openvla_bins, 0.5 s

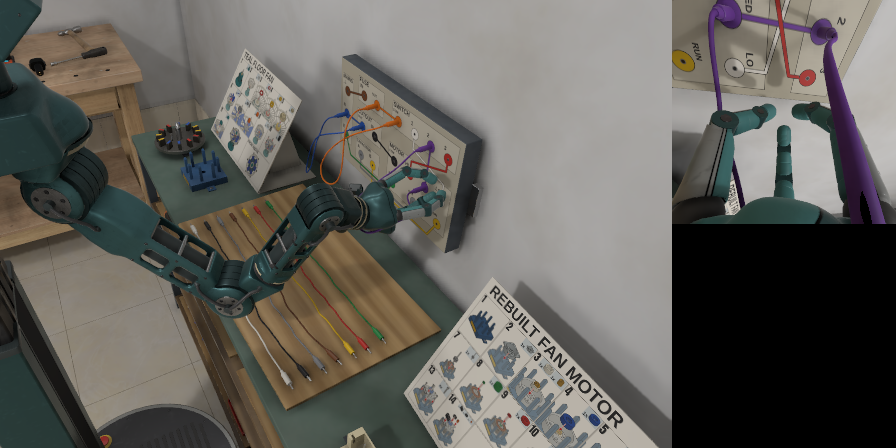R 182 -62 994, 92 -30 25, 8 -48 -87, 23, tips 0 -20 153, 17 10 152, -17 10 152. Base. Camera 1766, 2 -77 -63

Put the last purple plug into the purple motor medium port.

136 129 107 163 180 137 40 128 128 128 128 128 128 128 128 128 128 128 128
